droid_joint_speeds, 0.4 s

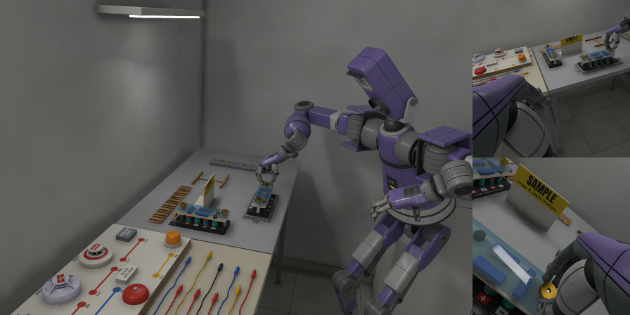R joints 120 84 -106 139 40 -82 96, 412 -332 909, 2 -1 -100, 82 -57 2, 23, tips 16 27 124, 24 65 125, 6 66 125, -10 43 55. L joints 106 96 -66 115 130 -72 -14, 361 297 1062, -27 -32 -91, -76 65 0, 96, tips 15 12 123, 21 -106 124, 4 -106 125, -13 -107 122. Torso joints 401. Base. Camera 1233 985 1582, -42 -84 -35, -90 43 5

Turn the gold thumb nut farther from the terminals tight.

[-0.02, 0.24, 0.03, -0.01, 0.03, 0.48, -0.61, 0.66, -0.003, -0.010, 0.000, -0.001, 0.013, 0.000, 0.000, 0.012, 0.000, 0.000, -0.008, 0.023, 0.00, 0.00, 0.00, 0.01, 0.00, 0.00, 0.00, 0.00, 0.000, 0.000, 0.000, 0.000, 0.000, 0.000, 0.000, 0.000, 0.000, 0.000, 0.000, 0.000, 0.000, 0.000, 0.000, 0.000]
